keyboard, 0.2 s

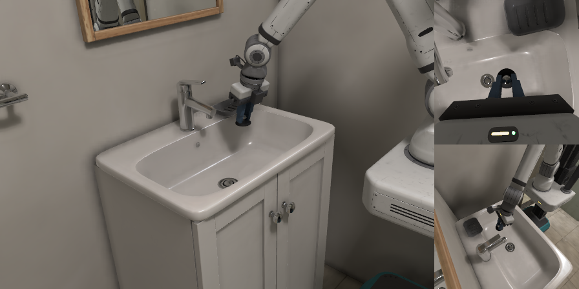R 53 480 1151, -19 95 24, 78 0 62, 19. Camera 660, -2 44 90, 100 5 0

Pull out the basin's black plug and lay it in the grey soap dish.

> a2 r24 w41 q4 x18
